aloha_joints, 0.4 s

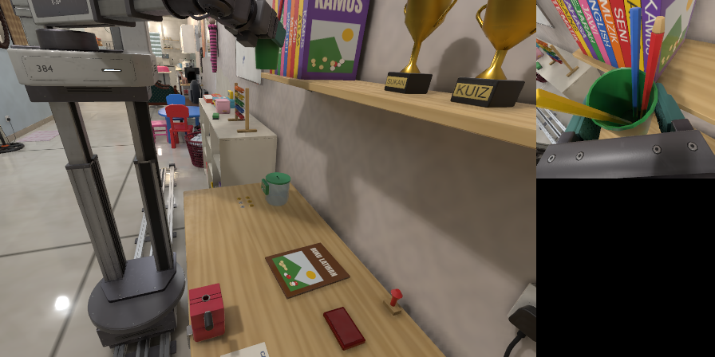R joints -41 95 81 71 -89 90, 371 511 626, -61 72 -33, 76 65 0, 65. Torso joints 935. Base. Camera 1027 298 576, -85 30 -43, 31 95 4
[-0.719, 0.095, 0.081, 1.240, -1.556, 1.577, 0.70, 0.935, 0.000, 0.000, 0.000]

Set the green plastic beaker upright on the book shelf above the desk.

[-0.739, 0.139, 0.126, 1.239, -1.533, 1.584, 0.63, 0.935, 0.000, 0.000, 0.000]
